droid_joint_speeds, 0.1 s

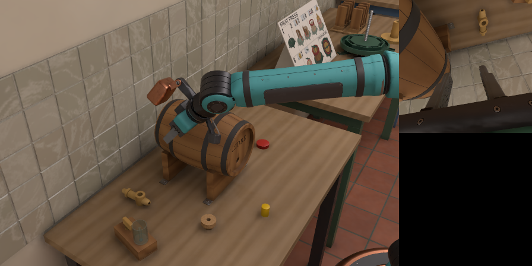R joints -31 1 100 -24 47 39, 717 314 243, 63 3 -78, -5 100 0, 48. Camera 56 1030 898, 52 -65 -56, -78 -62 -1

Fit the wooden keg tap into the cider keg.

[-0.13, 0.27, 0.15, -0.72, -0.45, 0.73, 0.56]
